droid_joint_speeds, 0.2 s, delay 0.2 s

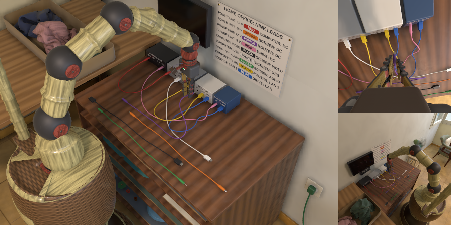R joints 3 25 35 74 -1 47 8, 668 -32 810, -1 -1 -100, -18 -98 1, 9. Torso joints 131. Base. Camera -301 -990 2063, 46 53 -71, 73 -68 -2

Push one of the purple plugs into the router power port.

[-0.06, 0.38, -0.05, -0.29, 0.00, -0.03, -0.10, 0.96, 0.000, 0.000, 0.000, 0.00]
